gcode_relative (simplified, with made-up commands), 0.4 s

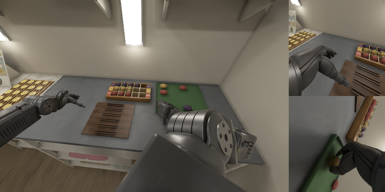R 266 -540 885, -21 -77 -60, 97 -8 -24, 21, tips 12 15 104, 13 61 105, 6 37 58, -8 33 52, -18 33 47. L 614 -185 1032, -19 -58 -80, -97 22 7, 81, tips 13 10 103, 18 -89 104, 3 -90 105, -11 -90 102, -24 -88 86. Base. Head -54 45. Camera 101 -68 1471, 41 -57 -71, -81 -59 0

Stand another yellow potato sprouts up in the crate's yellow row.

T1 G91 G1 X-0.2 Y0.8 Z4.2 A0.0 B0.0 C0.0 S6.3
T1 M100 (thumb) -1.1 -11.7 4.0
T1 M100 (index) -2.1 10.7 4.0
T1 M100 (middle) 0.0 0.0 -1.6
T1 M100 (ring) 0.1 -0.3 -2.6
T1 M100 (little) 0.0 1.1 -2.1
